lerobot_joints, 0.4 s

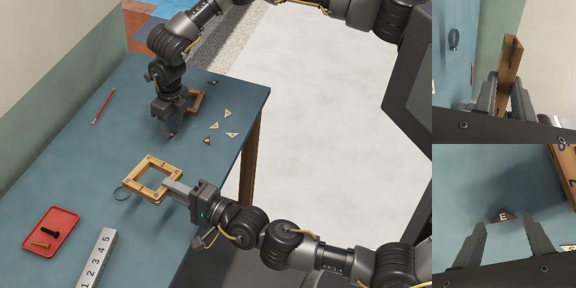R joints 94 51 -123 76 -61 9 -7, 535 -504 32, 0 0 -100, -83 -56 0, 50. L joints 34 -13 -42 61 -12 -2 -75, 634 -233 125, 58 -81 0, 0 0 100, 19. Torso joints 759. Camera 814 457 1014, -27 -63 -73, -92 39 1
{"right_j1.pos": 93.6, "right_j2.pos": 51.4, "right_j3.pos": -123.2, "right_j4.pos": 76.1, "right_j5.pos": -61.0, "right_j6.pos": 9.2, "right_j7.pos": -7.3, "right_grip.pos": 45, "left_j1.pos": 34.0, "left_j2.pos": -13.0, "left_j3.pos": -42.5, "left_j4.pos": 61.0, "left_j5.pos": -11.8, "left_j6.pos": -1.9, "left_j7.pos": -75.5, "left_grip.pos": 17, "t1.pos": 759.3}

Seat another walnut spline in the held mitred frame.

{"right_j1.pos": 90.6, "right_j2.pos": 50.4, "right_j3.pos": -123.1, "right_j4.pos": 73.9, "right_j5.pos": -58.6, "right_j6.pos": 9.0, "right_j7.pos": -8.2, "right_grip.pos": 45, "left_j1.pos": 34.0, "left_j2.pos": -13.0, "left_j3.pos": -42.5, "left_j4.pos": 60.9, "left_j5.pos": -11.8, "left_j6.pos": -1.8, "left_j7.pos": -75.5, "left_grip.pos": 0, "t1.pos": 759.4}
